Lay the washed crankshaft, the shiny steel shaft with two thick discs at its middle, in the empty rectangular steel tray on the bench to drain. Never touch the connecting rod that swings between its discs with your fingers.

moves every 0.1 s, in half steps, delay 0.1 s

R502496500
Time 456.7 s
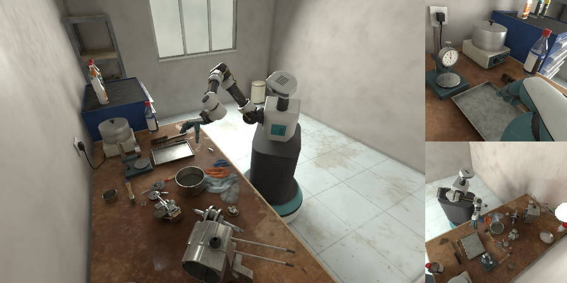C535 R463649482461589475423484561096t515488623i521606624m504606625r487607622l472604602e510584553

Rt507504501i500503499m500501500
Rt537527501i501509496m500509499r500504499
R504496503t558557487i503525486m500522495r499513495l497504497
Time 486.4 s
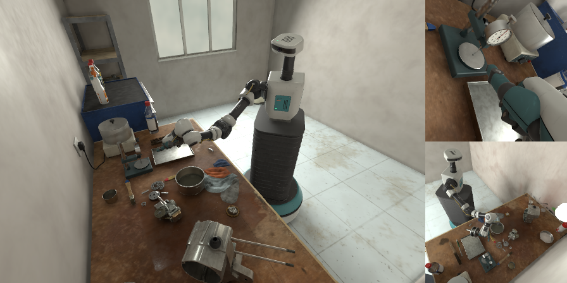C535 R437668474502599516410495542000t566595580i523547558m505546556r488546559l475546580e511653508

R482514544513510496500i500501498
R490500527513506496500
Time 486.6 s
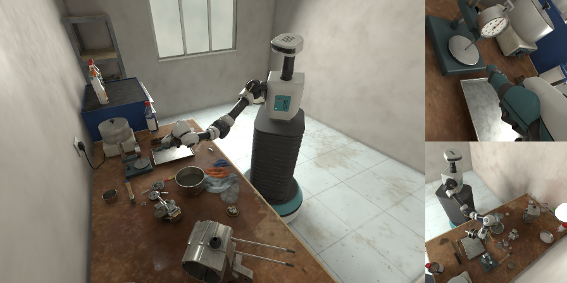C535 R434672479503599515412495547000t566595580i523547558m505546556r488546559l475546580e508655512

R498490516
hold
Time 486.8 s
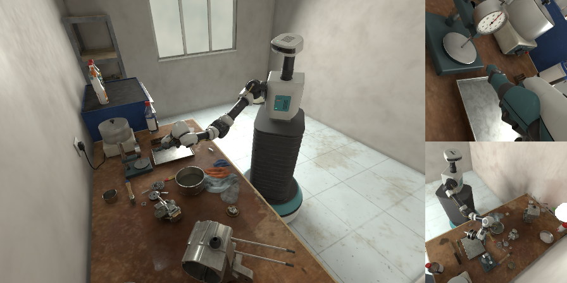C535 R433674481503599515412495548000t566595580i523547558m505546556r488546559l475546580e507656515

hold
hold
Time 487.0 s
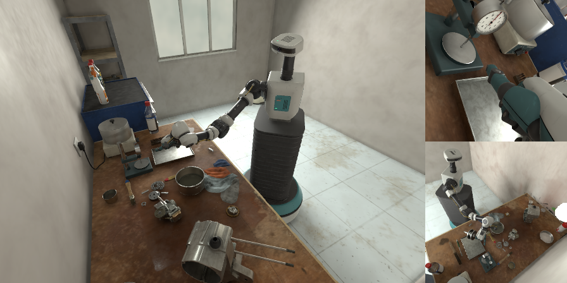C535 R433674481503599515413495548000t566595580i523547558m505546556r488546559l475546580e507656515

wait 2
R505480505
R509480507
R509480507
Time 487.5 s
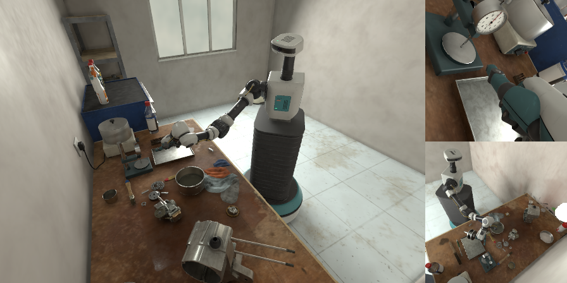C535 R433674481503599515412495548000t566595580i523547558m505546556r488546559l475546580e507656515

hold
hold
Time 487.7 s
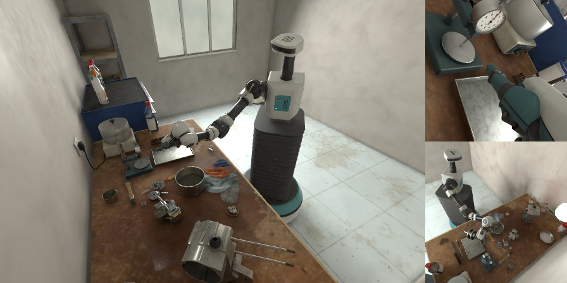C535 R434674481503599515412495548000t566595580i523547558m505546556r488546559l475546580e507657515

hold
R503490504
R503500504
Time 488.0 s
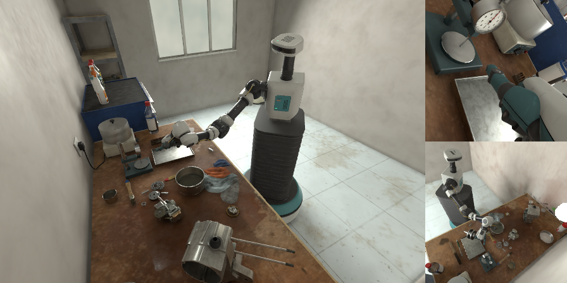C535 R434674481503599515413495548000t566595580i523547558m505546556r488546559l475546580e507657515

R503518506513500490500
R499532506514500488500
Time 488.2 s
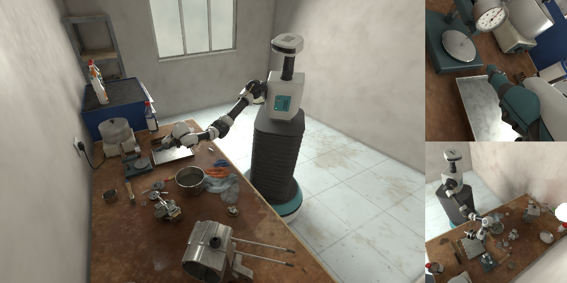C535 R434676481503599516412495548000t566595580i523547558m505546556r488546559l475546580e508657516

R490540511514500488500
R479540517
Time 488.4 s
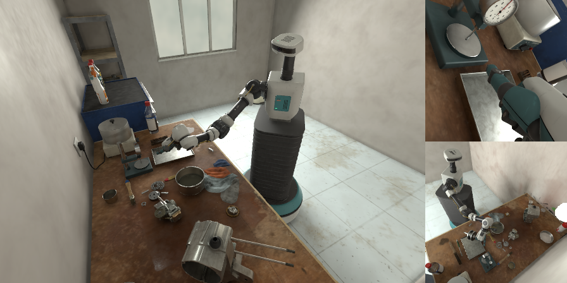C535 R433680482506599516412497548000t566595580i523547558m505546556r488546559l475546580e508658516

R468530526513500494500
R459520533
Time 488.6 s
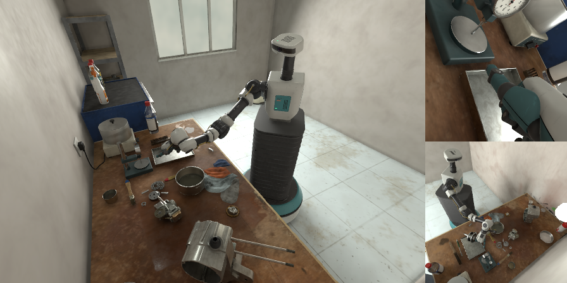C535 R431686483507598516412498548000t566595580i523547558m505546556r488546559l475546580e508658517

R463516531
R474514525
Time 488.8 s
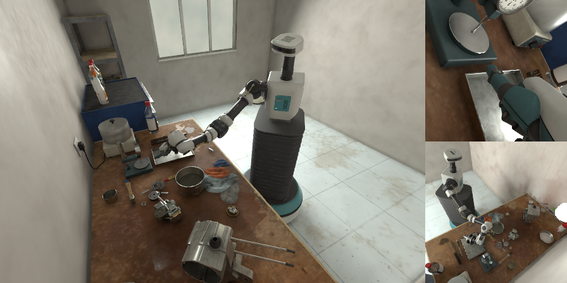C535 R426689486507598517412498548000t566595580i523547558m505546556r488546559l475546579e506658518

R492518515
R499518510m500501497
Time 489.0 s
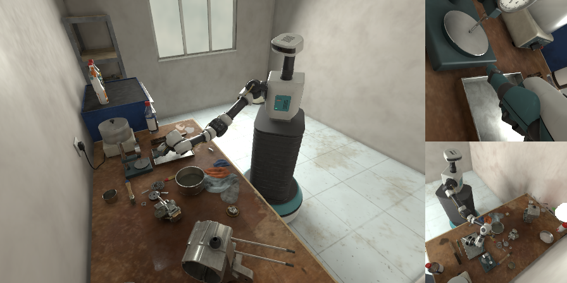C535 R424692488508598518412498547000t566595580i523547558m505546556r488546559l474546579e505656519

R501506508e502488500
R503498510e501484496
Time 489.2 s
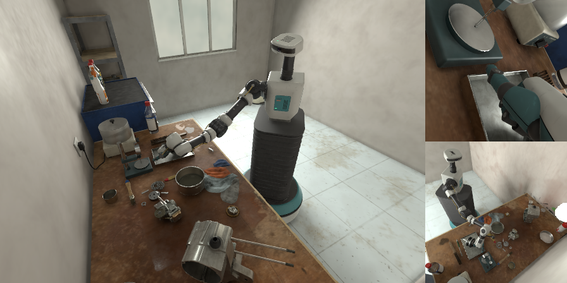C535 R423695488507598517412498547000t566595580i523547558m505545556r488546558l474545579e505657519

R505498509r500501498e503484496
Re501480494
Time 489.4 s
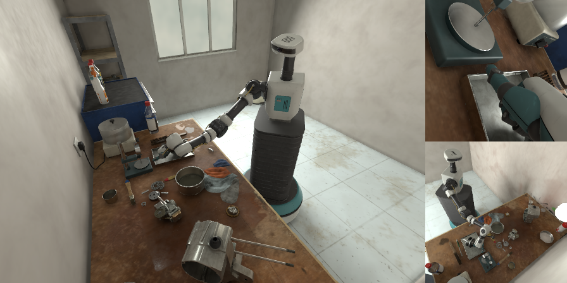C535 R423696488507598518412498547000t566595580i523547558m505545555r488546558l474545577e505658519

Ri501501498l498499495e501482494
Rr500501498e501484496
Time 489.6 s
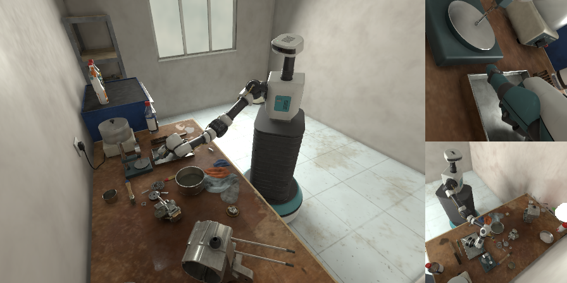C535 R423696488507598518412497547000t566594580i523547558m505545555r488545558l474545577e505658519

Re500484498
Ri500501498l498499495
hold
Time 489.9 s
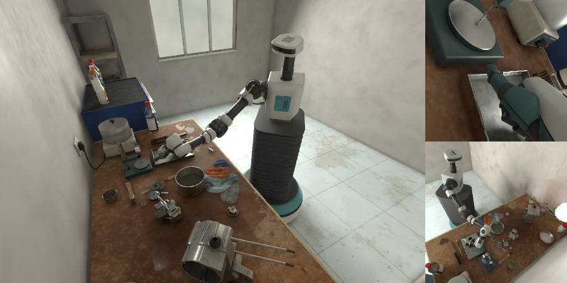C535 R423696489507598519412497547000t566594580i523547557m505545555r488545557l474544577e505658519

R504482501512500500500r500501498
hold
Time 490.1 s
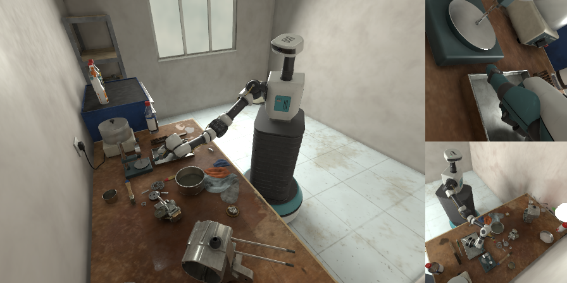C535 R423697489508598519412498548000t566594580i523547557m505545555r488545557l474544577e505657518

hold
hold
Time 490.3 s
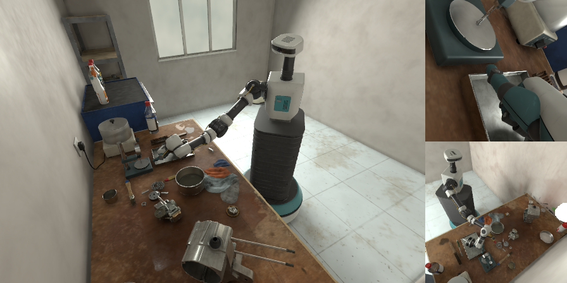C535 R423697488507598521412496547000t566594580i523547557m505545555r488545557l474544577e505657518

R507482505m500501497
R504482501512500500500
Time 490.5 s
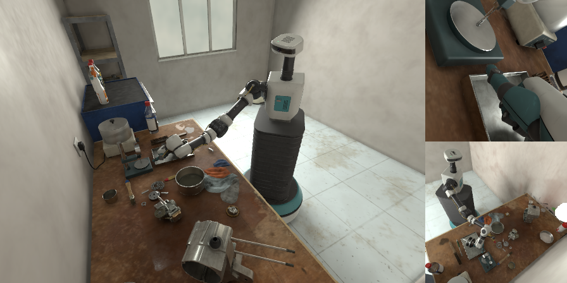C535 R423696488506598521412496547000t566594580i523547557m505545555r488545557l474544577e505657518

hold
hold
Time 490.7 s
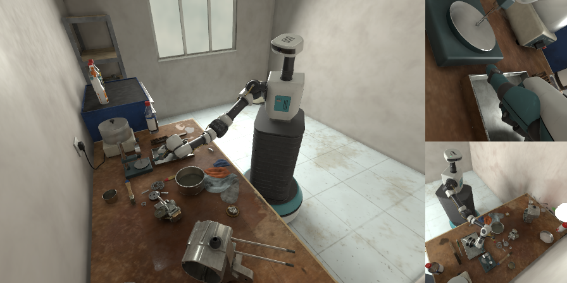C535 R423696488506598521412495547000t566595580i523547557m505545554r488545557l474544577e506657518

hold
hold
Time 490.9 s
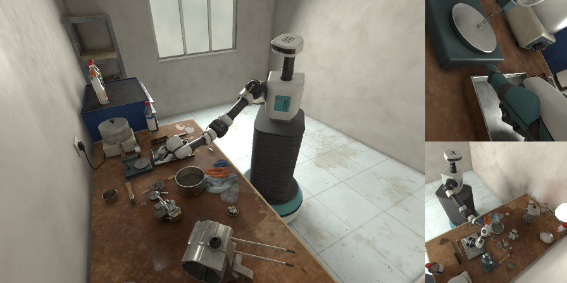C535 R422696488505598522412494547000t566594580i523547557m505545554r488545557l474544577e506657517

R506482503512500500500
hold
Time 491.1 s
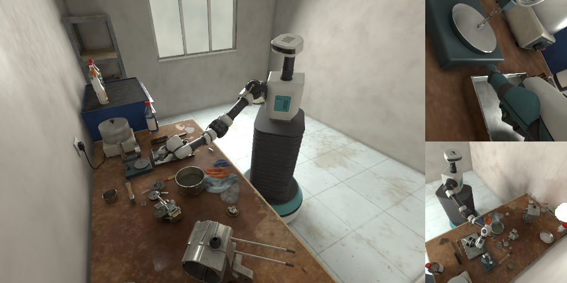C535 R422696488504598522412494547000t566594580i523547557m505545554r488545557l474544577e506657517

R506482501
hold
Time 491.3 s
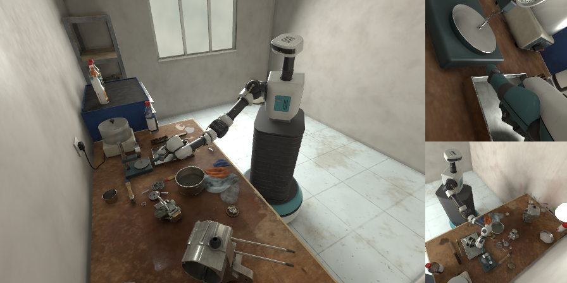C535 R422697487503597523412492546000t566594580i523547557m505545554r488545557l474544577e506657517

hold
hold
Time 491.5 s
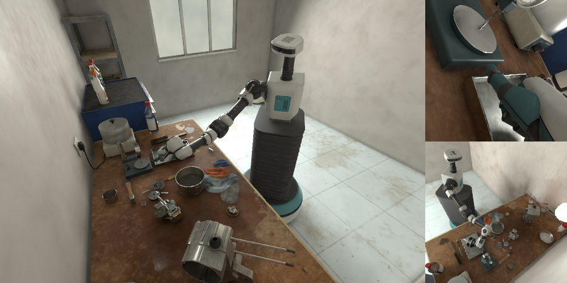C535 R422696487503597523412492546000t566594580i523547557m505545554r488545557l474544577e506657516

R509486511503502490500i500501498
R510500515485502488500i500499503m500499504r500499503l498501497
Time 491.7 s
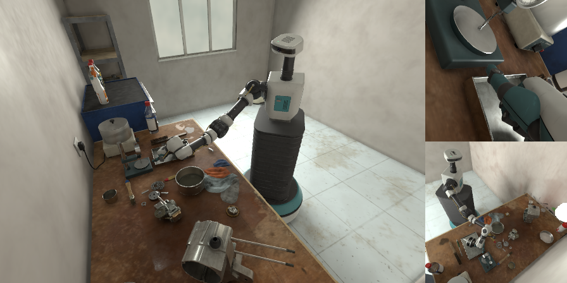C535 R422696487503597523412492546000t566594580i523547557m505545554r488545557l474544577e506657516

R510500515485502492500i499503523m500502527r500502523l497506503
R507500509488502496500i499520541m500523548r500515538l496514508
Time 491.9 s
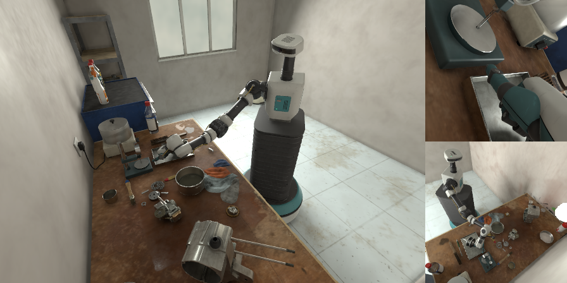C535 R422696488505599516412497547000t566594580i523546559m505544557r488544559l474544576e505658519

R504500503492502501500i500528538m500527543r500522536l496516510
R500502498489502505500i501529522m500524523l497513506
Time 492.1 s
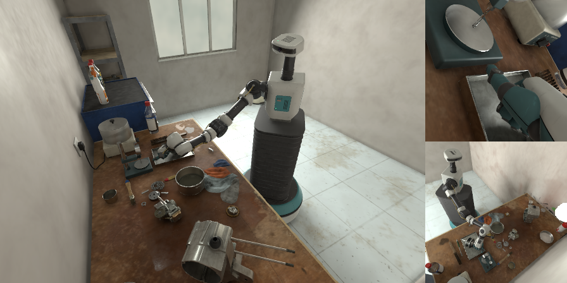C535 R423696488505599513412499548000t565595580i522555590m505553593r488551588l472553583e505659521

R500498498487502508500i501516507m500511507r499510508l497509504
R500494498485500510500i500503501m500508503r499507503l498506502
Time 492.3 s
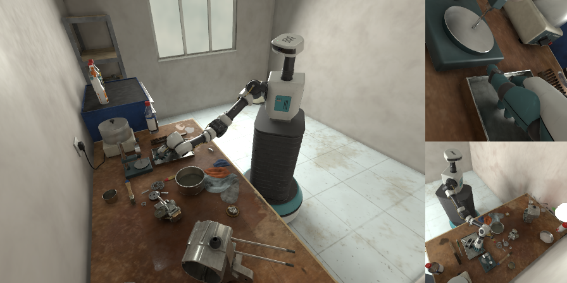C535 R422697488504600509412499548000t565595580i523574602m505569605r488564599l470562587e505660523

R500496500485500510500i500497499r500505502
R498498498485500508500l499501500
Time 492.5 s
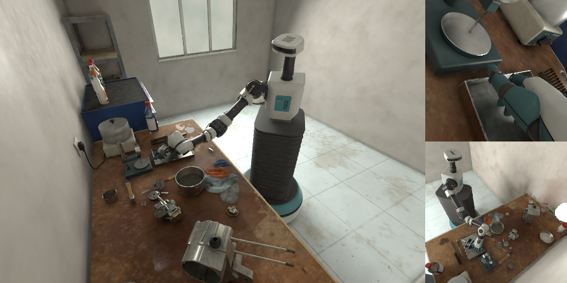C535 R422696487500600504412498548000t565596580i523575602m505573606r487567601l469565589e504662526

R500498498489500505500l500497499
R500496500492500503500l501496499
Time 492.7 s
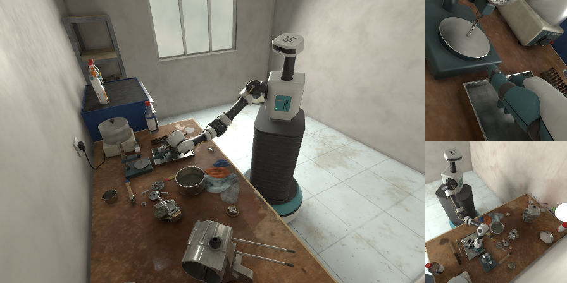C535 R421696487497600499412498548000t565596580i523573601m505575607r487569602l468566589e504663528

R491492507
R482486512i500508504m500509504r499509504l500504502
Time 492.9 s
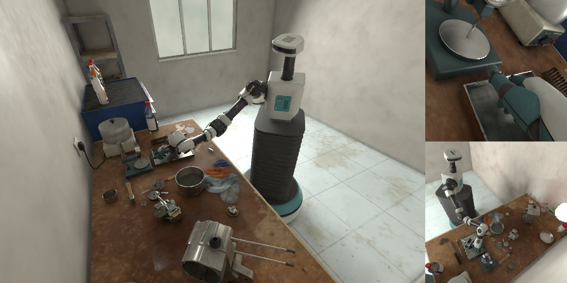C535 R421696487497600497412498548000t564596580i523573601m505575607r488569602l469563588e504664530

R480464513l499506503
R484438512
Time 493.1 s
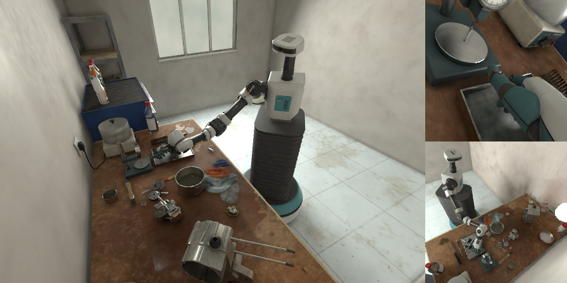C535 R419695488497600497412499548000t564596580i523577604m505580609r487574604l469565589e503663530

R495408507
R504390503
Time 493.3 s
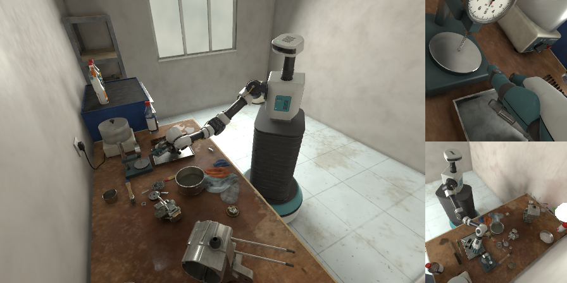C535 R417689489497600497412499548000t564596580i523580605m505584611r487578606l468568591e502661530

R519388494
R528398490
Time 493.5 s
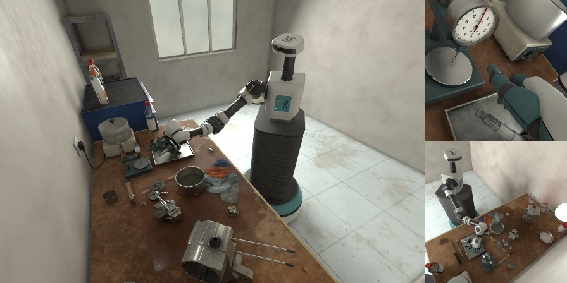C535 R417679489496600497412498548000t564596580i523581605m505584611r487578606l468568591e500658530

R528420490
R521440493
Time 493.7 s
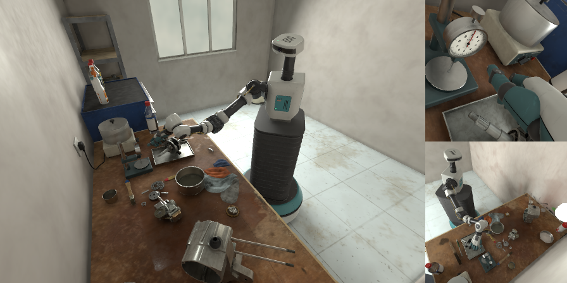C535 R420671487496600497412498548000t564596580i523581605m505584611r487578606l468568591e499656528

R512468498
R506484499
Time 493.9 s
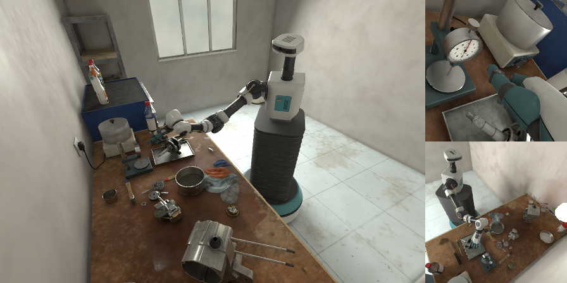C535 R421666487496600497412498548000t564596580i523581605m505584611r487578606l468568591e499654526

hold
hold
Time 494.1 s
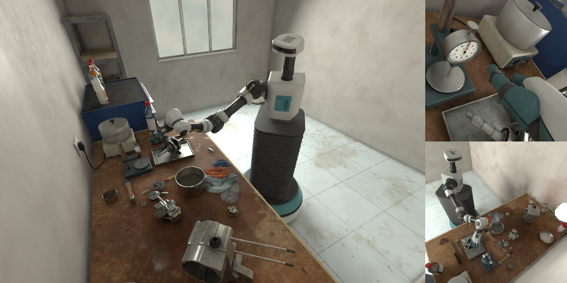C535 R422665486497600497412499548000t564596580i523581605m505584611r487578606l468568591e499654525

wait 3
R500498500
R498498498
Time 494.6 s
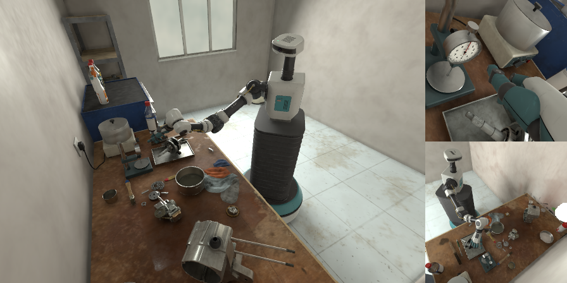C535 R422665486497600497412499548000t564596580i523581605m505584611r487578606l468568591e499653525

hold
hold
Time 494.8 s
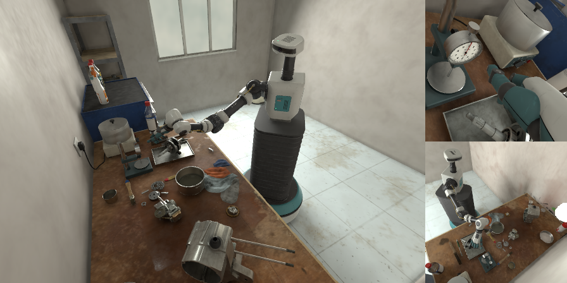C535 R421665486497600497412499548000t564596580i523581605m505584611r487578606l468568591e499653525

hold
hold
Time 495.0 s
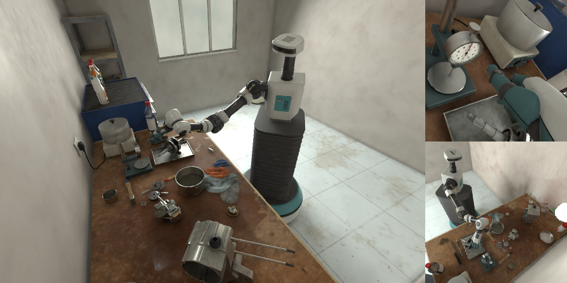C535 R421665486497600497412499548000t564596580i523581605m505584611r487578606l468568591e499653524

hold
hold
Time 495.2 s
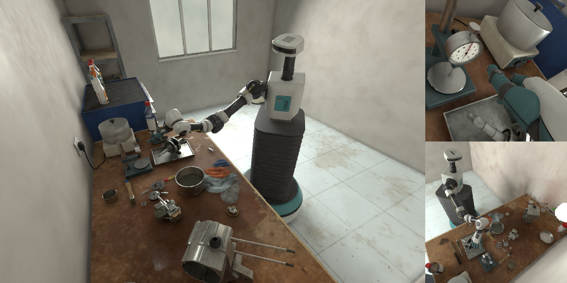C535 R421665486497600497412499548000t564596580i523581605m505584611r487578606l468568591e499653524

hold
hold
